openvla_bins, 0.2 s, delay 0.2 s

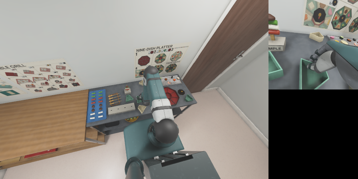R 65 89 1093, -39 31 87, 39 -80 46, 2, tips 15 38 124, 22 53 126, 4 55 125. Base. Camera 985, 0 -56 -83

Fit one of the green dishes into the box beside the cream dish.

128 128 128 128 128 128 47 128 128 128 128 127 127 128 128 128 128 128 128
